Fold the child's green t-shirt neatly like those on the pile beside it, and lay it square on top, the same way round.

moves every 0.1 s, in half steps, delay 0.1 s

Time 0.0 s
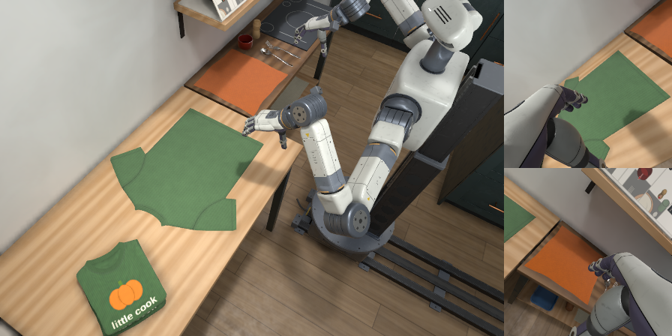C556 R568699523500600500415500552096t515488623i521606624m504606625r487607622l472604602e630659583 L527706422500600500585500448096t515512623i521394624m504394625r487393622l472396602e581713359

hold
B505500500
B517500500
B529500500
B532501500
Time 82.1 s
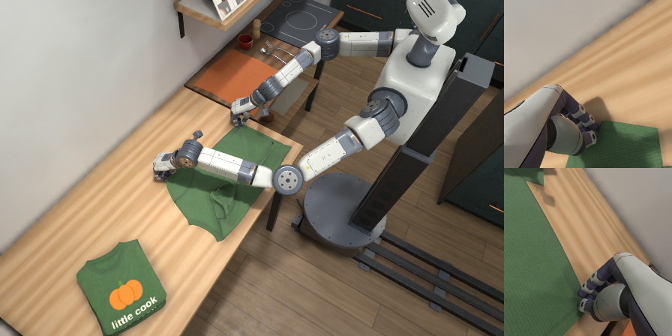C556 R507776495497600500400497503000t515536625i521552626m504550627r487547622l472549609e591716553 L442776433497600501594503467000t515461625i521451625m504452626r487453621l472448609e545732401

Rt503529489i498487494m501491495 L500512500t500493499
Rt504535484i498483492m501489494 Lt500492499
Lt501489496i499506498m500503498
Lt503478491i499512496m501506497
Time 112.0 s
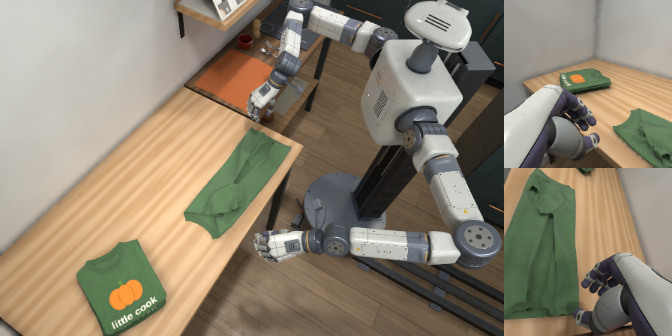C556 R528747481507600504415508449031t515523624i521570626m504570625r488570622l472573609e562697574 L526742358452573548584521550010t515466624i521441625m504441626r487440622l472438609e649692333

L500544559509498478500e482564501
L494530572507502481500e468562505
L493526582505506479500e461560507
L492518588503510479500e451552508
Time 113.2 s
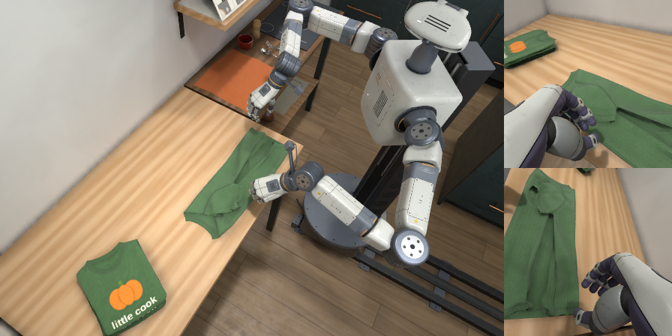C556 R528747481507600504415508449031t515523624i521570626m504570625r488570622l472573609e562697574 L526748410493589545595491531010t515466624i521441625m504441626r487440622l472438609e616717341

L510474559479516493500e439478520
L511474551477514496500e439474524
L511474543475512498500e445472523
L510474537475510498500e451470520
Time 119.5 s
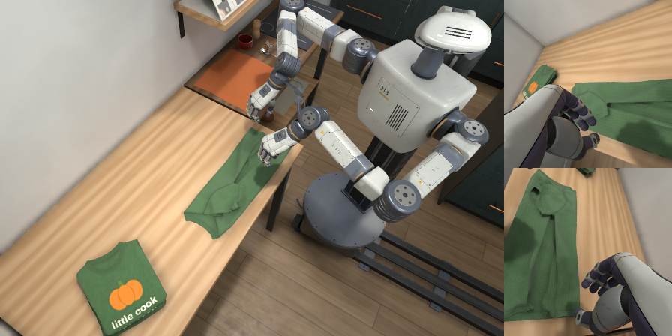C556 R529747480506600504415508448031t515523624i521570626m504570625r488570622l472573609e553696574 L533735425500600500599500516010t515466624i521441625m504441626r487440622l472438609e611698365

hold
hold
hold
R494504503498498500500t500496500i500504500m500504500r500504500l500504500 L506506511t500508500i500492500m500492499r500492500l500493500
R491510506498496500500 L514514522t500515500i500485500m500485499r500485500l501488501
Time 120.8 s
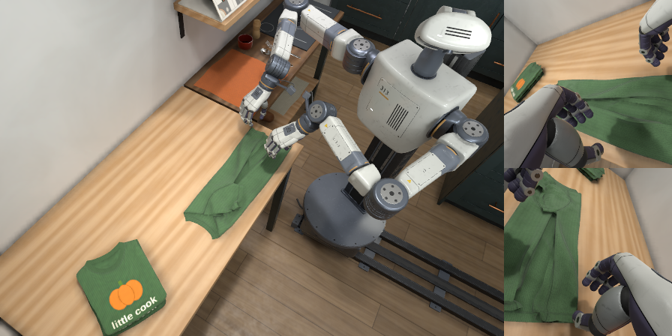C556 R522755482506600499421504438039t515520624i521574626m504574625r488574622l472576609e558696579 L543745443498600504598502517040t515481624i521426625m504426625r487425622l472424609e608705371

R494532501492490499500 L525540563503498504500e481524534
R500534500492490499500 L524544561505498503500e484530535
R502534500494490501500 L522546557
R502534498494490501500 L517546552504498501500
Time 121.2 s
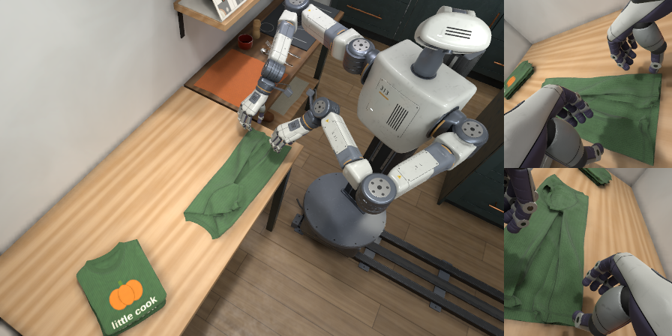C556 R521762483506600494426501433039t515520624i521574626m504574625r488574622l472576609e560697580 L548754456496600506598503519040t515481624i521426625m504426625r487425622l472424609e604710378

R502532498494490501500 L513548542
R502530500494492501500 L510550533502498502500e500550526
R502526500496492501500 L506550523502500502500e510562521
R502524500496492501500 L503548516502500502500e517568515
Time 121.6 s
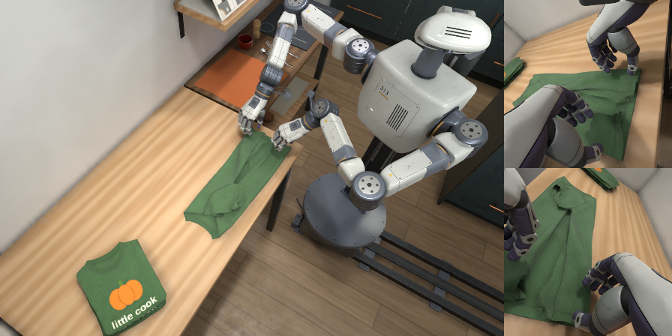C556 R522768482506599491431497428039t515520624i521574626m504574625r488574622l472576609e560697580 L551764464495600508598504520040t515481624i521426625m504426625r487425622l472424609e602718384

R500520498496494501500 L501544508502500502500e520564513
R500516498496496501500 L501538504e520556511
R500510500 L498522502e513534506
R500504500500498500500
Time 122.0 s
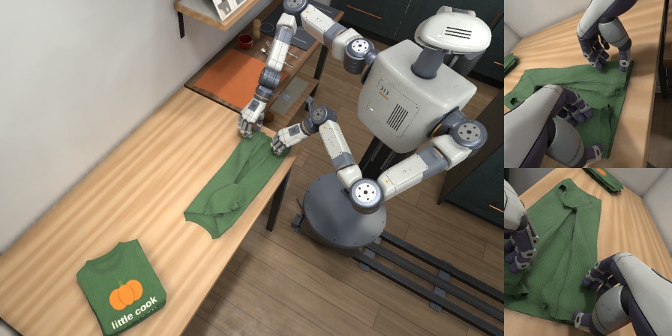C556 R522772482506599489434495425039t515520624i521574626m504574625r488574622l472576609e559697580 L551772466494599509598504520040t515481624i521426625m504426625r487425622l472424609e606731387

L500500500
hold
hold
R500502500 L500504500
R502510500 L498510500
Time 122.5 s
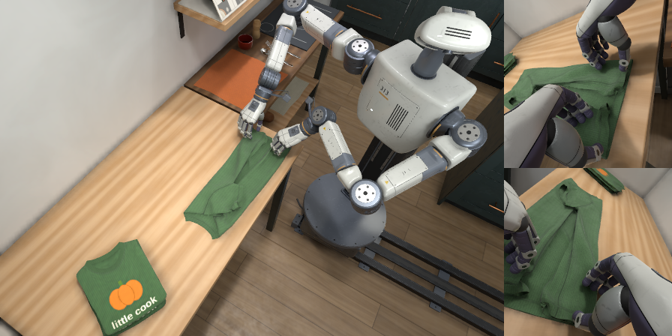C556 R522773482506599489434495425039t515520624i521574626m504574625r488574622l472576609e559697579 L551773466494599509598504520040t515481624i521426625m504426625r487425622l472424609e607733388

R502514500 L498512500
R500512498 L500510500
R500508498 L500510502
R502506498 L500508502
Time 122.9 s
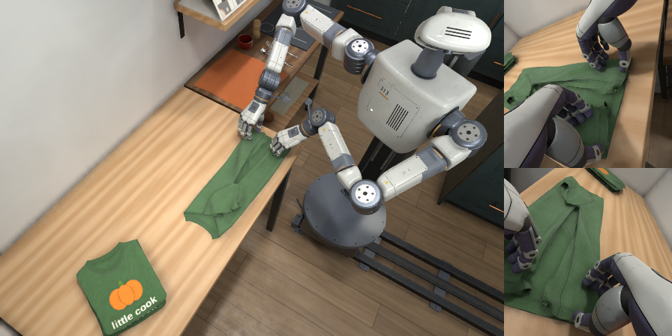C556 R522775482506599489434496425039t515520624i521574626m504574625r488574622l472576609e558698579 L551775466494599509598504520040t515481624i521426625m504426625r487425622l472424609e607734388

R502506500 L500508502
R502506500 L500506502
R500506500 L500508500
Lt501500501
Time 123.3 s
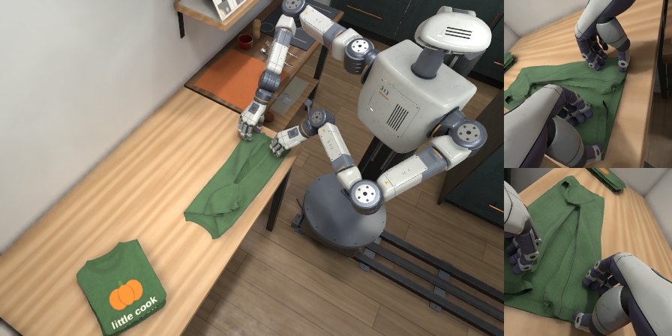C556 R522775481506599489434495425039t514520624i521574626m504574625r488574622l472576609e558698579 L551776466494599509598504520039t515480624i521426625m504426625r487425622l472424609e607735388

R500506500
Li501500501m500499501
hold
Lt501501500
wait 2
Rt502500501 Li500500499
Lt501502500m501499500
hold
Rt502506500i500493500m500495500r500495500l500496500 Lt501496500i500505500m500505500r500506500l500505500
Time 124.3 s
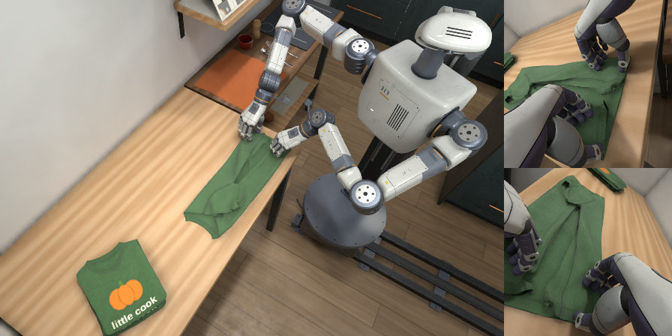C556 R522775481506599489434496425039t514520625i521574626m504574625r488574622l472576609e558698578 L551776466494599509598504520039t515480624i521426625m504426625r487425622l472424609e607735388

Rt501506500 L498508500t500496500i500504500
R498506500t501506500i500493500m500495500r500495500l500495500 L496508501i500504500r500506500l500505500
Rt500506500i500493500m500495500r500495500l500495500 Lt500496500i500504500m500505500r500506500l500505500
R496506499t500506500i500493500m500495500r500495500l500495500 L496506499t500496500i500504500m500505500r500506500l500505500
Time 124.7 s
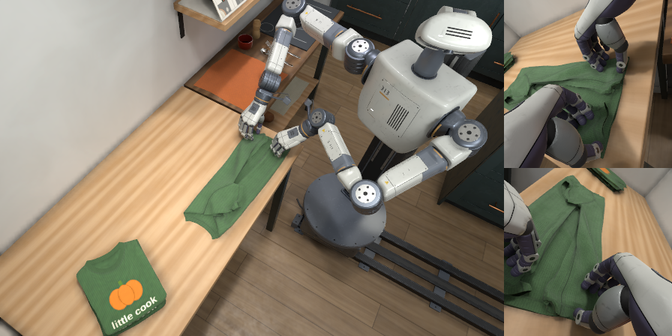C556 R522775481506599489434496425028t515524625i521566626m504569625r488569622l472572609e558698578 L550776466494599509598504520033t515478624i521430625m504430625r487431622l472429609e607735388

Rt500506500i500493500m500495500r500495500l500494500 L496506499t500496500i500504500m500505500r500506499l500505500
Rt500507499i500492499m500495499r500495500l501494500 L494508499500498500500t500495500i500505500m500505500r500507499l500506500
R498506498t500507499i500492499m500495500r500495500l501494500 Lm500505500r500506500l500506500
Rt499506499i500493499m500495500r500495500l500494500 L496506499t500495500i500505500m500505500r500505500l501506500
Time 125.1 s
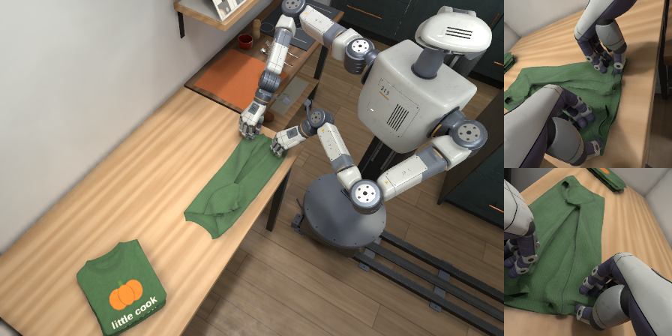C556 R522775481506599489434496425013t516531625i521556625m504562625r488562622l473563609e558698578 L549776466493599509598505520022t515473624i521436625m504437625r487440622l472437609e607735389

Rt499505500i500495500m500495500r500495500l500494500 L496508499t500495500i500505500m500505500r500505500l501506500
R496506501t500504500i500495500m500495500r500495500l500494500 L496508499t500495500i500505500m500505500r500506500l500506500
Rt500505500i500495499m500495500r500495500l500494500 L496506499t499494500i500505500m500505500r500505500l500506500
R496508499t500506500i500494499m500495500r500495500l500494500 L496508499t499494500i500506500m500505500r500506500l500506500
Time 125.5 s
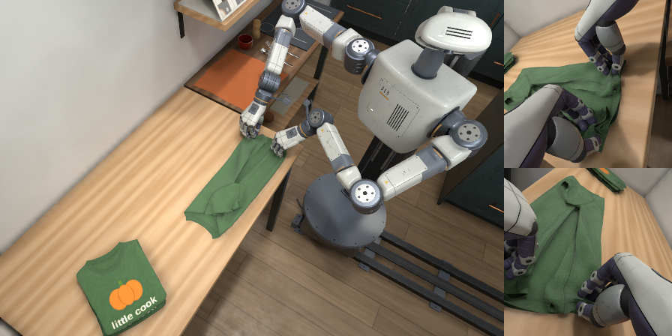C556 R522775481506599489434495425005t515533625i521552626m504556625r488556622l472557610e557698578 L549776466493599509598505521014t516469625i521441626m504441625r487446622l472444609e607734389

Rt500502500m500494500r500495500l500494500 L496508499t499494500i500506500m500505500r500506500l500506500
Rt500502499m500494500r500494500l500495500 L496508499t500493500i500506500m500505500r500505500
R496506501m500494500r500495500 Lt500492499i500507499m500505500
Rt501515496i499494498m500498498 L498508498t500491499i500507498m500506500
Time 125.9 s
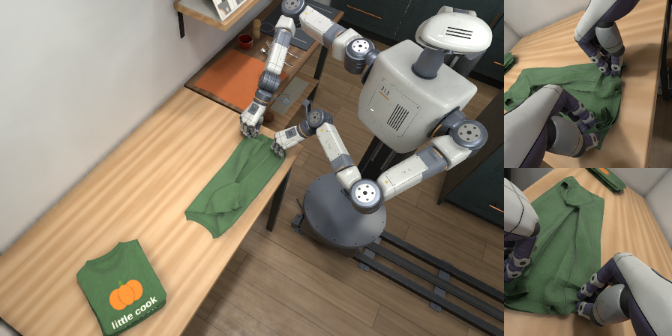C556 R522775480506599489434495425001t515533625i521548625m504550626r488549622l472549610e557698578 L548775466493599509598505521003t515465626i522447626m504446626r487452622l472450610e607734389

R498508502t502526491i498489495m501496496 Lt500494499i499504499m500501500
Rt504535485i497484492m501494495 Lt501483495i499508497m500504498
L500508498t502472489i498514494m501507496
Ri498482491 Lt504464484i498519492m501510495
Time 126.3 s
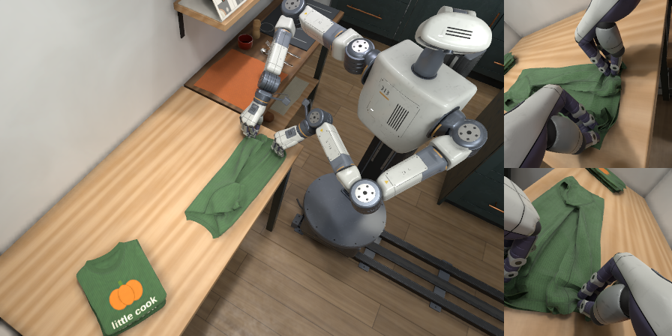C556 R522776480506599489434495425000t515538624i522549625m504550625r488547622l472549610e557698578 L548775466493599509598505521001t515463626i522448626m504447626r487453622l472451609e607734389

R498506500
hold
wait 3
R498496502 L500500500
R501488506 L503490504
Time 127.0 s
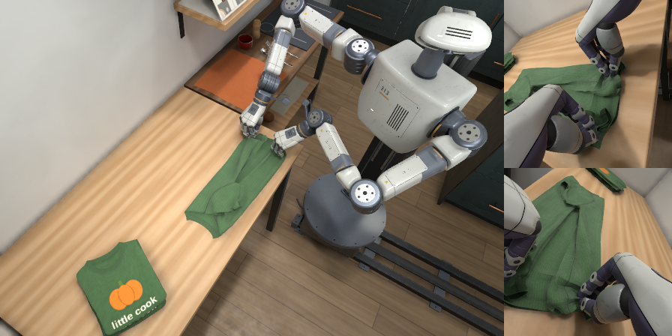C556 R522776480506599489434495425000t514540624i522549625m504550625r488547622l472549610e557698578 L548775466493599509598505521000t515463626i520449626m504447626r487453622l472451609e607734389

R504480510 L506482509
R509476515 L509476515m500510495
R514476522 L514476522
R517478528 L517478528
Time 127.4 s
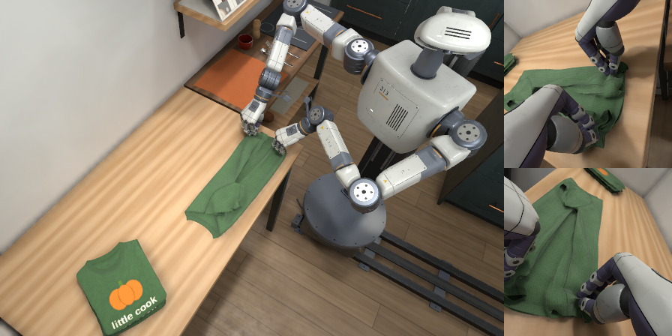C556 R523772483506599489434495425000t514540624i522549625m504550625r488547622l472549610e562696581 L549772468494599509598504521000t515463626i520449626m504448626r487453622l472451609e606733391

R517484530 L517482532
R519488531 L518486534
R517490530 L517490530
R514492526 L516492526e491494518
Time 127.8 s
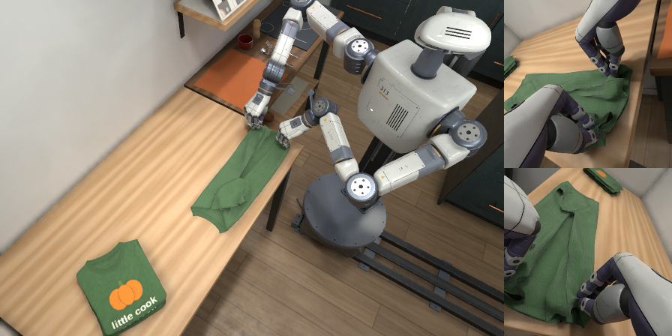C556 R526769488506599489434495425000t514540624i522549625m504550625r488547622l472549610e567694585 L552768473494599509598504521000t514463626i520449626m503448626r487453622l472451609e604733394

R509496515 L511496514
hold
hold
hold
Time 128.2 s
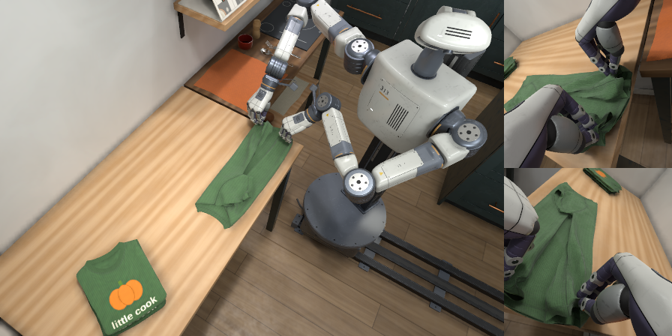C556 R528767492506599489434495425000t514540624i522549625m504550625r488547622l472549610e572693587 L555767477493599509598505521000t514463626i520449626m503448626r487453622l472451609e603732397

hold
hold
hold
R499484496 L497484496
R497468492502500498500 L495468493502500500500
